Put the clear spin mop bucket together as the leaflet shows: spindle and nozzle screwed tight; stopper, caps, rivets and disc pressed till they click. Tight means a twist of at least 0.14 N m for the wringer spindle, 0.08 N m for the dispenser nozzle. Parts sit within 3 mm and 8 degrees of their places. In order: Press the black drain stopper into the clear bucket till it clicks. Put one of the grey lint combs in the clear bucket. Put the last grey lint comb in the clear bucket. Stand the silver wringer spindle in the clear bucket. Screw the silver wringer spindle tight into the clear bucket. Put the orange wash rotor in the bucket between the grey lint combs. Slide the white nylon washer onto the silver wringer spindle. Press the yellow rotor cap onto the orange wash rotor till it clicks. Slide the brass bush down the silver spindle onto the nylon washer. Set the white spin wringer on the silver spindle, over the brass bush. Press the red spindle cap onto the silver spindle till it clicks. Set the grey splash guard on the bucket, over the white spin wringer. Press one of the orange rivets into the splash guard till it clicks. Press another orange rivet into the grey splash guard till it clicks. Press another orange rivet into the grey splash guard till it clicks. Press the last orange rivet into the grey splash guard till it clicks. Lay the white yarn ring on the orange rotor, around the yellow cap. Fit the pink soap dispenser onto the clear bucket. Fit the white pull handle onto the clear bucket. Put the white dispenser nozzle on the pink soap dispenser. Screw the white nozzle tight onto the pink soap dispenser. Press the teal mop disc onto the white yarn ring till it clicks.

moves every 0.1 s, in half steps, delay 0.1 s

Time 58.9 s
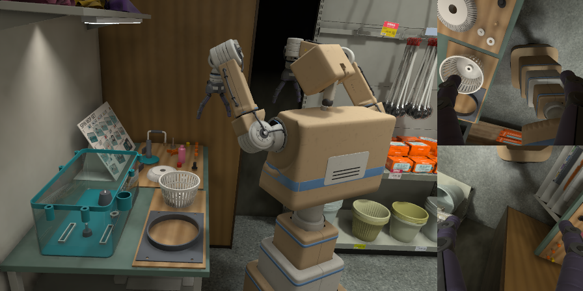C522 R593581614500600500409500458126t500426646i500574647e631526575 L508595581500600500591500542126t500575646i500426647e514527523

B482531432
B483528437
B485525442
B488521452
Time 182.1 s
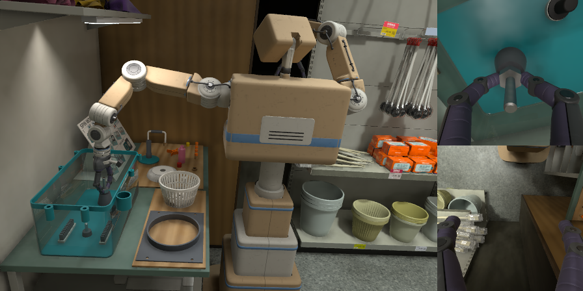C522 R597560644500600500400500495126t500426646i500574647e621504590 L404662521500600501467501405021t500520646i500482647e429555553

L501496498500616500500
L501496498502614501500
L501496498502614501500
L501496498499616502500
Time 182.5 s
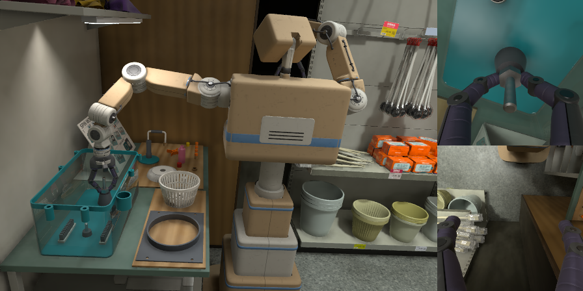C522 R597560644500600500400500495126t500426646i500574647e621504590 L404662520500600501408501461021t500519646i500482647e429556554

L501496498499612502500
L501496498500614500500
L501496498502614501500
L501496498502614501500
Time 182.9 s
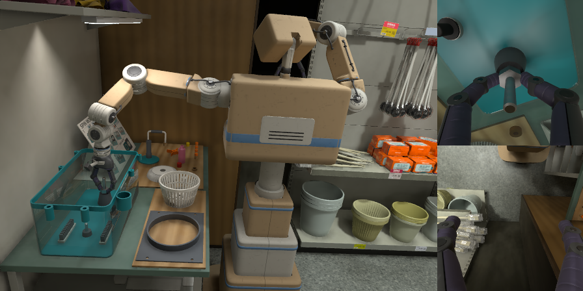C522 R597560644500600500400500495126t500426646i500574647e621504590 L404662520500600500410500543021t500519646i500481647e429558556

L500496497500612500500
L500496497500612500500
L501496498500614500500
L503496497500614500500
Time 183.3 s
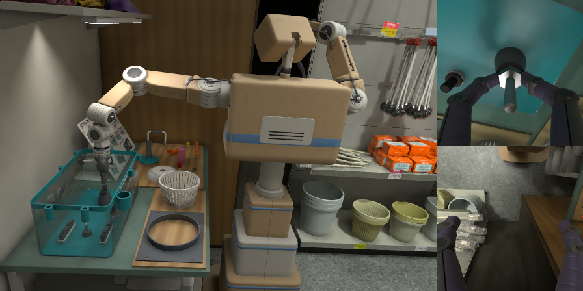C522 R597560644500600500400500495126t500426646i500574647e621504590 L404662520500600500470500595021t500519646i500482647e429560556

L501496498502616501500
L501496498502616501500
L501496498500614500500
L501496498500612500500
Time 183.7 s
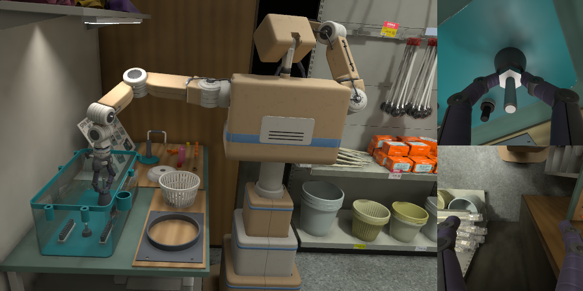C522 R597560644500600500400500495126t500426646i500574647e621504590 L404662520500600500551500586021t500519646i500482647e429562557

L501496498500612500500
L501496498500604500500
L501496498500568500500
hold
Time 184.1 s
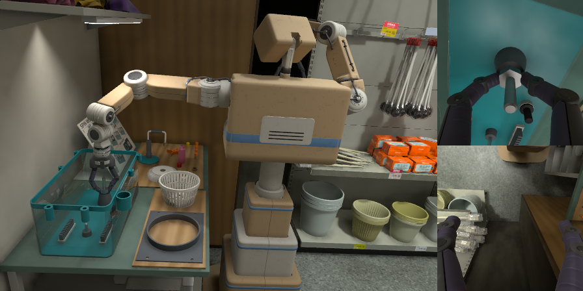C522 R597560644500600500400500495126t500426646i500574647e621504590 L404662521500600500596500527021t500520646i500482647e429564559

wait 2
Lt500489496i500517494
Lt500501500i500501500
Lt500502500i500498500
Lt500503500i500496500
Lt500507500i500491500
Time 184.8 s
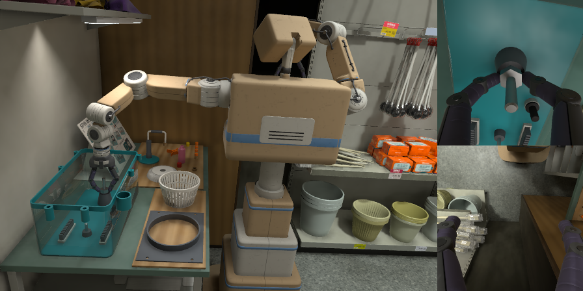C522 R597560644500600500400500495126t500426646i500574647e621504590 L403662520500600500597500523026t500523646i500480647e429564559

Lt500508500
Lt500504500i500495500
hold
L504496498500476500500t500499500
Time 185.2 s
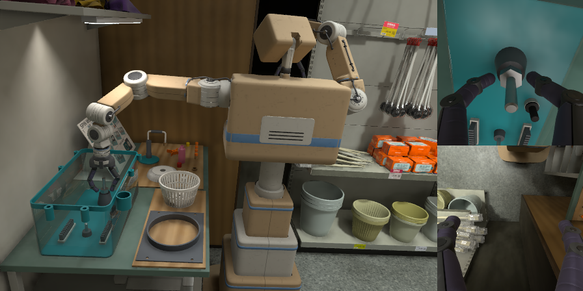C522 R597560644500600500400500495126t500426646i500574647e621504590 L403662520500600500597500523041t500530646i500473647e429564559

L504496498500434500500t500499500
L501496498500402500500
L501496498500390500500
L501498498500390500500
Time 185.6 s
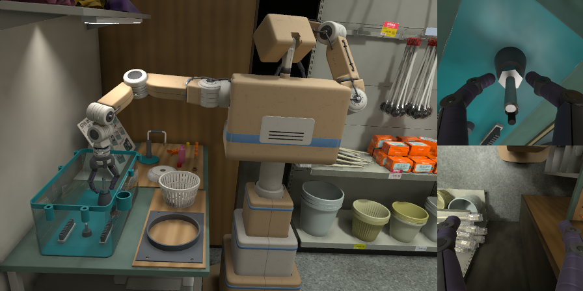C522 R597560644500600500400500495126t500426646i500574647e621504590 L404662521500600500573500568039t500528646i500472647e429563558

L503498497500390500500
L501496498502388501500
L501496498500390500500
L503496500500392500500
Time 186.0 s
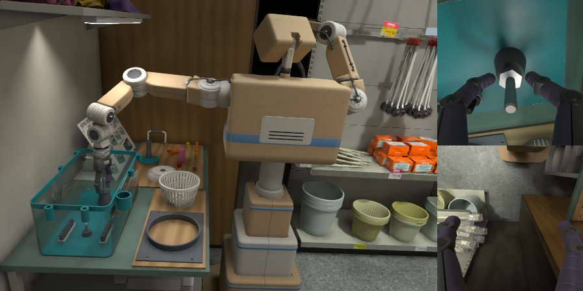C522 R597560644500600500400500495126t500426646i500574647e621504590 L403662520500600501502499600039t500528646i500472647e429561557

L504496498500388500500
L503496497500390500500
L503498497498390499500
L501498498500392500500
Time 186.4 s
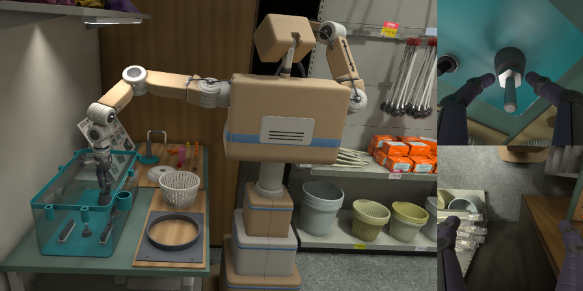C522 R597560644500600500400500495126t500426646i500574647e621504590 L404662520500600501429500571039t500528646i500472647e429560556

L501496498500390500500
L503496500500388500500e500486490
L503496500498390499500
L501496498500390500500
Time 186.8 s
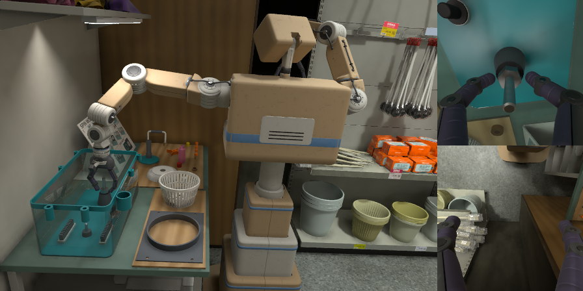C522 R597560644500600500400500495126t500426646i500574647e621504590 L404662521500600501400500498039t500528646i500472647e429558555

L501498498500390500500
L503498497500390500500
L504496498500390500500
L503496500500388500500
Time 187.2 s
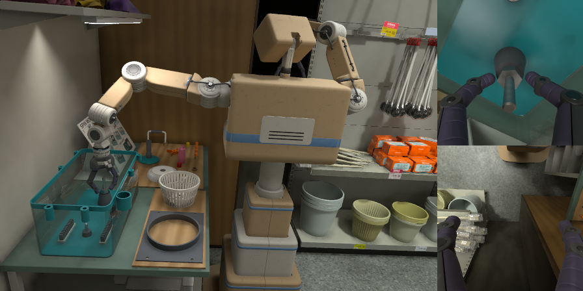C522 R597560644500600500400500495126t500426646i500574647e621504590 L404662520500600501425500434039t500528646i500472647e429556553

L501498498500390500500
L501496498500392500500
L501496498500390500500
L501496498500390500500
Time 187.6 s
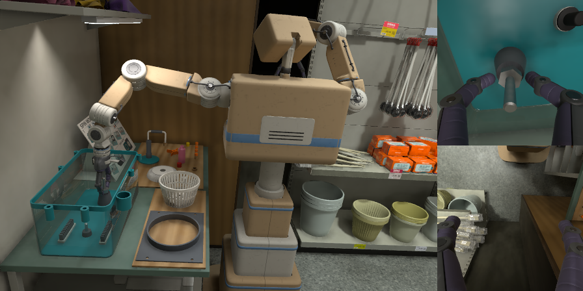C522 R597560644500600500400500495126t500426646i500574647e621504590 L404662521500600500507500400039t500528646i500472647e429554552

L501498498500390500500
L503496497500414500500
L503496500500456500500
hold
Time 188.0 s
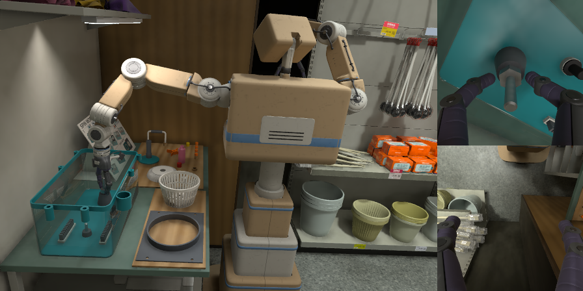C522 R597560644500600500400500495126t500426646i500574647e621504590 L404662520500600500568500427039t500528646i500472647e430552551

L501498498
L503498497
Lt500495500i500506500
hold
Lt500495500i500506500
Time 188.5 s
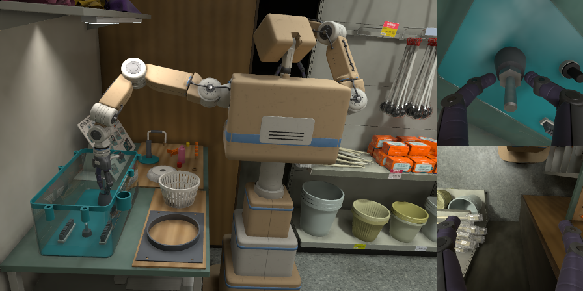C522 R597560644500600500400500495126t500426646i500574647e621504590 L404662520500600500569500428034t500526646i500475647e430552551

Lt500495500i500506500
Lt500495500i500506500
Lt500495500i500506500
Lt500493497i500512495
Lt500485493i500523489
Lt500479490i500532483
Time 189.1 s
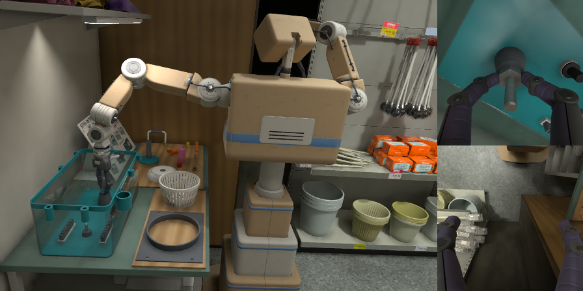C522 R597560644500600500400500495126t500426646i500574647e621504590 L404662520500600500569500428024t500521646i500480648e430552551

hold
L503496497500524500500t500479491
L503496497500568500500
L504496498500602500500
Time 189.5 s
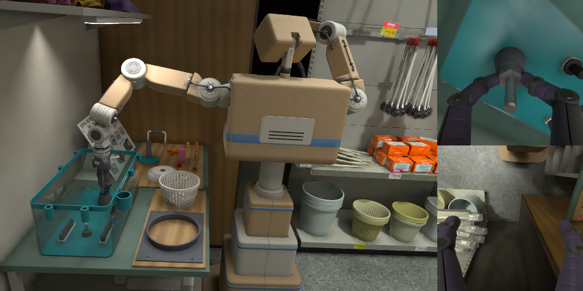C522 R597560644500600500400500495126t500426646i500574647e621504590 L404662520500600500559500419022t500520645i500482646e430552551

L504496498500612500500
L504496498500616500500
L503496497500614500500
L504496495500612500500
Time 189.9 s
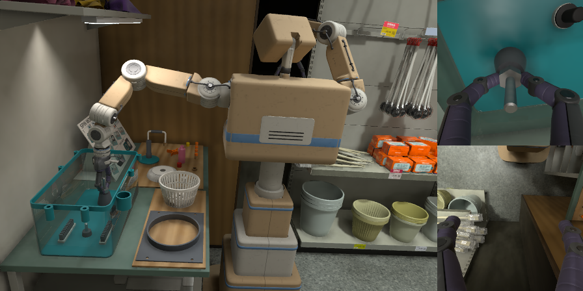C522 R597560644500600500400500495126t500426646i500574647e621504590 L404662521500600500481500402021t500520645i500482646e429554552

L504496495500614500500
L504496495500616500500
L504496495500614500500
L502496494500614500500
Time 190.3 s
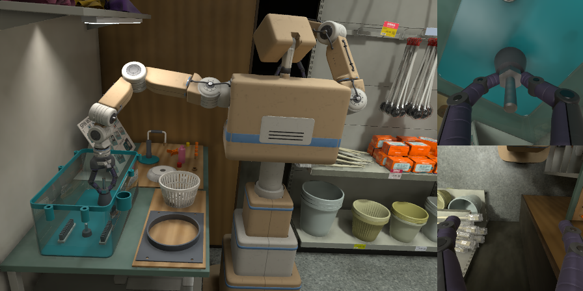C522 R597560644500600500400500495126t500426646i500574647e621504590 L404662520500600500415500448021t500520645i500482646e429556554

L502496494500614500500
L502496494500612500500
L501496496500614500500
L501496496502616501500
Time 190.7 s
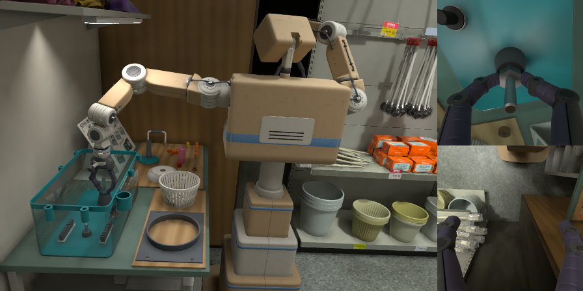C522 R597560644500600500400500495126t500426646i500574647e621504590 L404662520501600500404500527021t500520645i500482646e429558554

L501496496502616501500
L500496497500612500500
L500496497499614502500
L500496497500614503500
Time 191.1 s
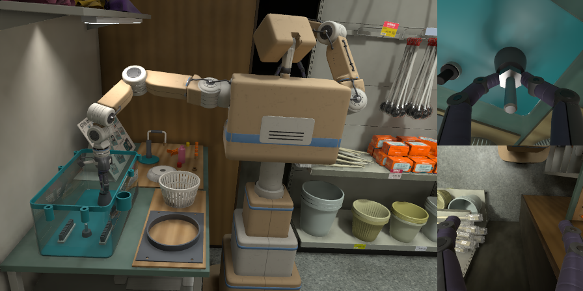C522 R597560644500600500400500495126t500426646i500574647e621504590 L404662520501600500457500590021t500520645i500482646e429560555

L500496497502612501500
L500496497500616500500
L498496499500616500500
L498496499500612500500
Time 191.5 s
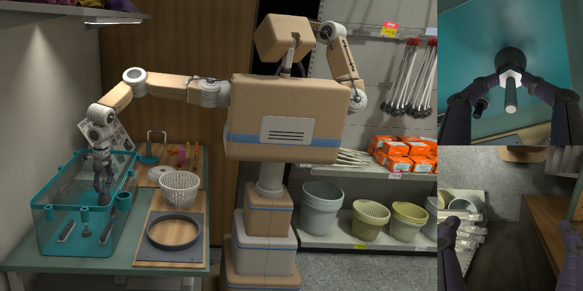C522 R597560644500600500400500495126t500426646i500574647e621504590 L404662520500600500538500593021t500520645i500482646e429561556

L500496500502614501500
L500496500502604501500
L502496501500584500500
L502496501500556500500
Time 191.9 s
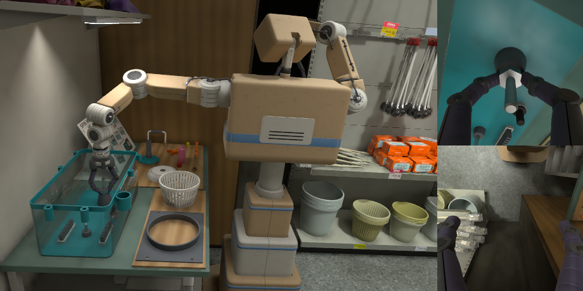C522 R597560644500600500400500495126t500426646i500574647e621504590 L403662520500600500592500540021t500520645i500482646e429563557

L502496501502524501500
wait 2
Lt500484494i500524490
Lt500494498i500509497
Lt500501500i500499500
Lt500503500i500497500
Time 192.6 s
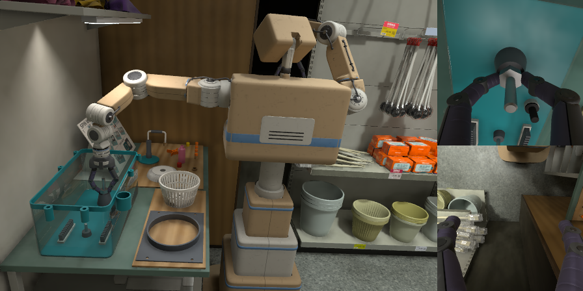C522 R597560644500600500400500495126t500426646i500574647e621504590 L403662520500600500597500523023t500521646i500481647e429564558

Lt500505500i500495500
L501496498t500508500i500492500
Lt500505500
Li500496500
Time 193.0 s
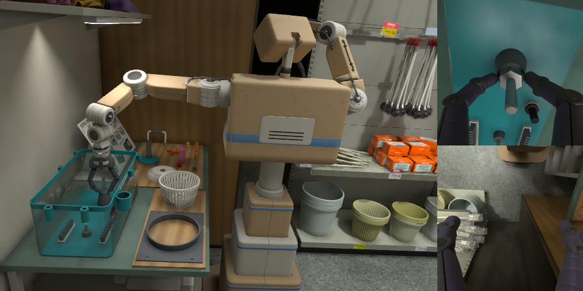C522 R597560644500600500400500495126t500426646i500574647e621504590 L403662520500600500597500523036t500528646i500475647e429564558

L503496497500492500500
L503496497500456500500
L501496498500416500500
L503496500500394500500
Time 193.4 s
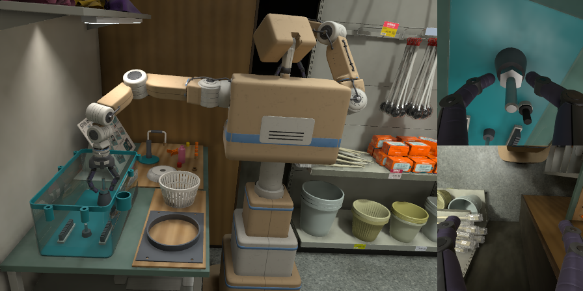C522 R597560644500600500400500495126t500426646i500574647e621504590 L403662520500600500590500544040t500528646i500472647e429563558

L503496500500390500500
L501496498500392500500
L503498497500392500500
L503498497500388500500
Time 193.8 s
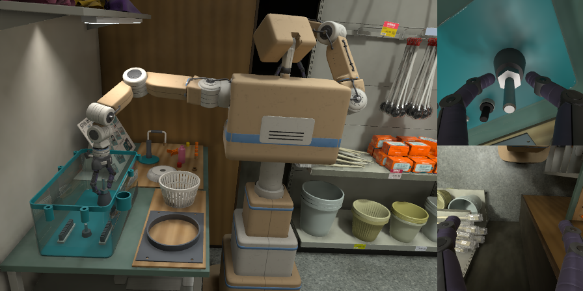C522 R597560644500600500400500495126t500426646i500574647e621504590 L403662520500600500531500595040t500528646i500472647e429562557

L503496500500390500500
L501496498500392500500
L501496498500390500500
L503498500500388500500
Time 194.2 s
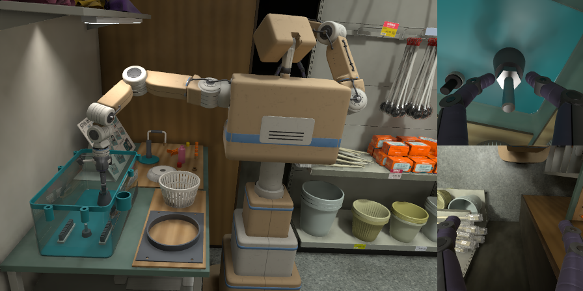C522 R597560644500600500400500495126t500426646i500574647e621504590 L403662520500600500454500589040t500528646i500472647e429560556

L504498498498388499500
L503496497500392500500
L503496497500390500500
L501496498500392500500
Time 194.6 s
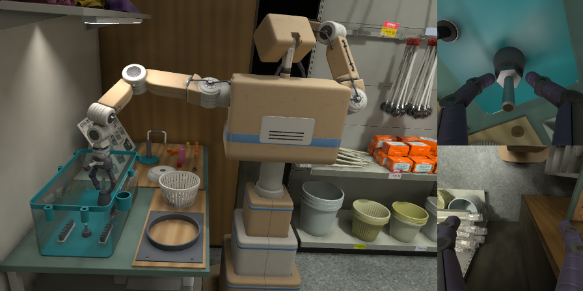C522 R597560644500600500400500495126t500426646i500574647e621504590 L403662520500600500404500526040t500528646i500472647e429558555

L501496498500392500500
L501496498500388500500
L503498497498388499500
L503498500498392499500
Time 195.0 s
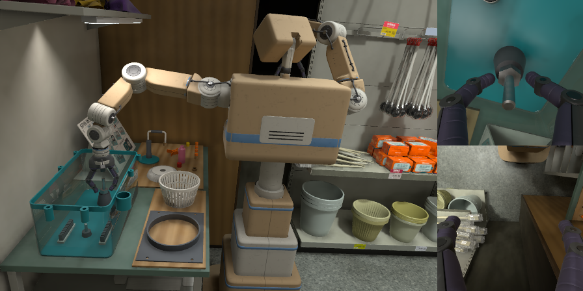C522 R597560644500600500400500495126t500426646i500574647e621504590 L403662520500600500414500450040t500528646i500472647e429557554

L501496498499388502500
L501496498499392502500
L501496498500390500500
L503498500500392500500
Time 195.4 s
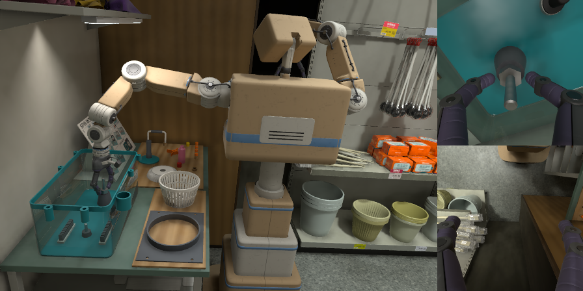C522 R597560644500600500400500495126t500426646i500574647e621504590 L403662520500600500476500403040t500528646i500472647e429555553

L503498497500388500500
L503496497500390500500
L501496498500398500500
L503496500500434500500
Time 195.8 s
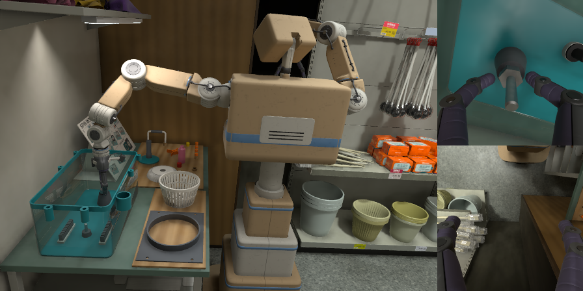C522 R597560644500600500400500495126t500426646i500574647e621504590 L403662520501600500554500416040t500528646i500472647e429553551

L501496498500476500500
hold
hold
L504498498t500496500i500505500
hold
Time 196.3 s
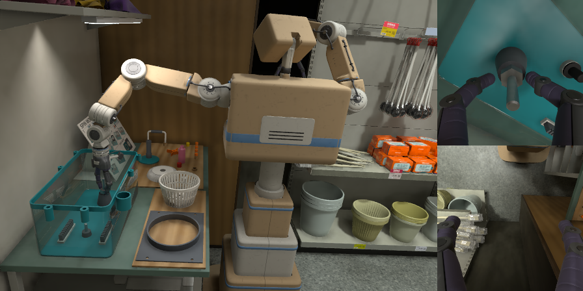C522 R597560644500600500400500495126t500426646i500574647e621504590 L403662520501600500569499428040t500528646i500472647e429553551

Lt500496500i500505500
Lt500496500i500505500
Lt500496500i500505500
Lt500496500i500505500
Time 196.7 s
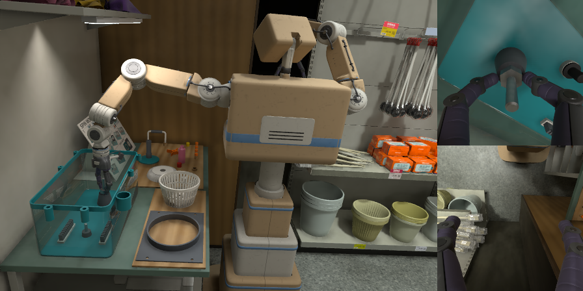C522 R597560644500600500400500495126t500426646i500574647e621504590 L403662520501600500569499428030t500524646i500477647e429553551

Lt500501500i500505500
Lt500496499i500506498
Lt500488496i500518493
Lt500479492i500528486
L501496498500506500500t500478491i500530485
L503496500502546501500t500478491i500530485
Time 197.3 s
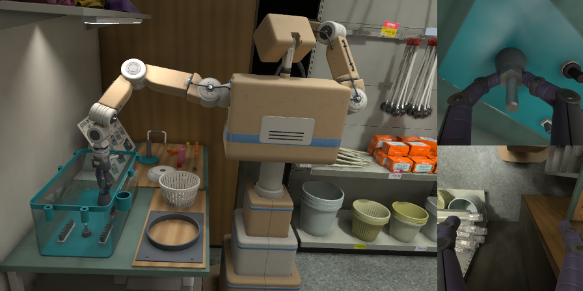C522 R597560644500600500400500495126t500426646i500574647e621504590 L403662520501600500569499428022t500521646i500482646e429553551

L503496500502588501500
L504496498500610500500
L504496498500614500500
L504496498502614501500
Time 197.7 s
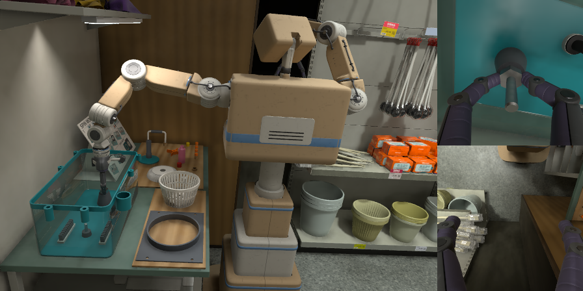C522 R597560644500600500400500495126t500426646i500574647e621504590 L403662520501600500523500403021t500520646i500483646e429554552

L504496498502614501500
L504496498500612500500
L505496497500612500500
L505496497500614500500
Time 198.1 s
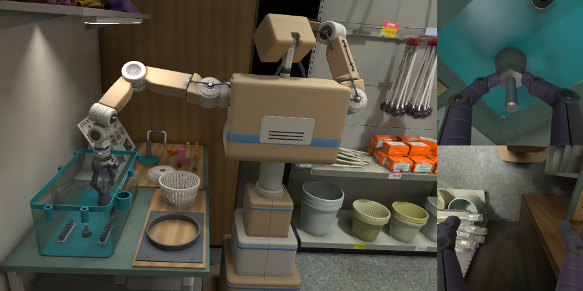C522 R597560644500600500400500495126t500426646i500574647e621504590 L404662520500600500443500418021t500521646i500483646e429555553

L505496497500612500500
L504496495500616500500
L504496495500612500500
L504496495501614498500
